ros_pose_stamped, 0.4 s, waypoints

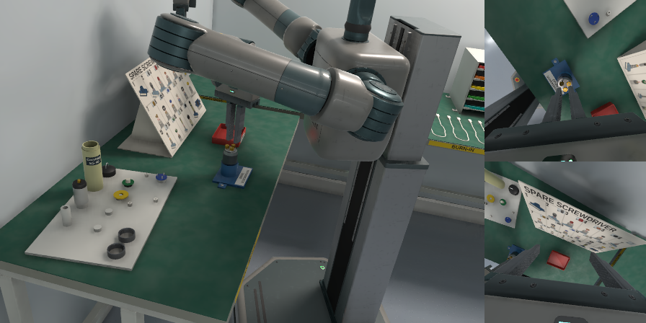R 507 -362 326, 0 0 -100, 0 -100 0, 128. L 334 -86 131, 0 -1 -100, 76 -64 0, 17. Camera 440 1066 701, -10 -87 -49, -99 7 8
right_pose: {position: {x: 0.5071, y: -0.3625, z: 0.3262}, orientation: {x: -1.000, y: 0.000, z: 0.001, w: 0.000}}
right_gripper: {position: 0.1280}
left_pose: {position: {x: 0.3339, y: -0.0863, z: 0.1311}, orientation: {x: 0.907, y: 0.422, z: -0.001, w: 0.003}}
left_gripper: {position: 0.0171}

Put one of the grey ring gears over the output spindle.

right_pose: {position: {x: 0.5073, y: -0.3617, z: 0.3264}, orientation: {x: -1.000, y: 0.000, z: 0.001, w: 0.000}}
left_pose: {position: {x: 0.4018, y: -0.0037, z: 0.1433}, orientation: {x: 0.906, y: 0.423, z: -0.002, w: 0.002}}
left_gripper: {position: 0.0393}
